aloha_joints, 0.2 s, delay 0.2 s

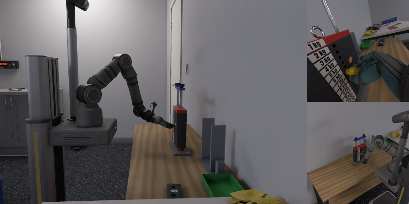R joints -39 43 2 119 87 -68 54, 483 115 137, 89 1 -45, 2 -100 0, 18, tips 13 23 104, 21 54 106, 6 53 105. Torso joints 527. Base. Camera 346 -1184 438, 3 99 -13, 100 -3 0
[-0.684, 0.751, 0.034, 2.081, 1.514, -1.189, 0.937, 0.22, 0.013, 0.023, 0.104, 0.021, 0.054, 0.106, 0.006, 0.053, 0.105, 0.527, 0.000, 0.000, 0.000]

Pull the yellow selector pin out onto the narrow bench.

[-0.721, 0.715, 0.065, 2.182, 1.541, -1.226, 1.005, 0.04, 0.015, 0.049, 0.094, 0.018, 0.039, 0.100, 0.005, 0.041, 0.100, 0.527, 0.000, 0.000, 0.000]
